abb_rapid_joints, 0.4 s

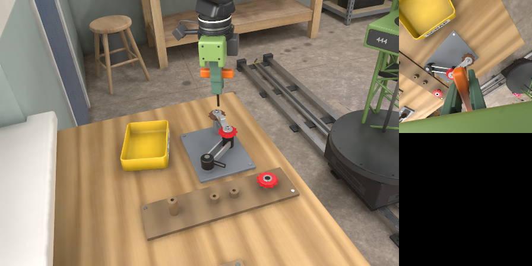R joints 5 42 91 0 48 46, 921 -73 126, -1 0 -100, -78 -63 1, 14. Torso joints 520. Camera 1354 425 517, -48 -64 -60, -77 64 -7
MoveAbsJ [4.8,41.8,90.6,-0.4,48.0,46.5], vmax, fine, tool0;
g_MoveTo 13.9;
Set_torso [519.9];

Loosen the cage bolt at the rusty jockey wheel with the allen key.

MoveAbsJ [5.5,41.6,91.2,-0.2,47.4,81.5], vmax, fine, tool0;
g_MoveTo 0.1;
